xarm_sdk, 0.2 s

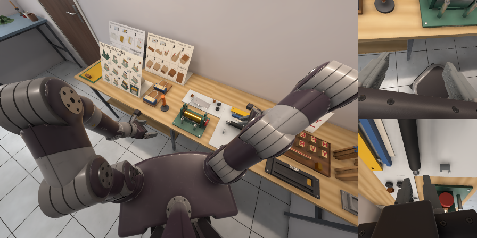R 300 -439 109, 37 22 -90, -81 55 -19, 22. L 325 109 131, 36 -50 -79, -80 -60 1, 94. Base. Camera 7 -12 741, 50 -7 -86, -15 -99 0
right.set_servo_cartesian([299.7, -438.7, 109.1, -167.8, 22.8, -119.7])
right.set_gripper_position(199)
left.set_servo_cartesian([325.3, 109.4, 131.1, 179.3, -38.0, -52.6])
left.set_gripper_position(850)
base.move(0.0, 0.0, 0.0)

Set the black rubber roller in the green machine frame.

right.set_servo_cartesian([296.1, -453.6, 91.9, -169.5, 23.8, -123.8])
left.set_servo_cartesian([325.4, 109.2, 131.1, 179.3, -37.9, -52.6])
base.move(0.0, 0.1, 0.0)
